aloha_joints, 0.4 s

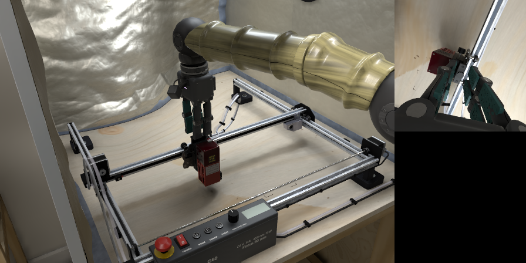R joints 117 -11 5 31 0 -86 98, 1010 -18 174, 0 0 -100, 100 7 0, 25. Torso joints 512. Camera 267 352 649, 77 -38 -51, -47 -88 -5
[2.046, -0.191, 0.095, 0.533, -0.001, -1.508, 1.711, 0.23, 0.512]

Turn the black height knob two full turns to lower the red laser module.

[2.034, -0.161, 0.214, 0.519, -0.125, -1.522, 0.872, 0.23, 0.512]
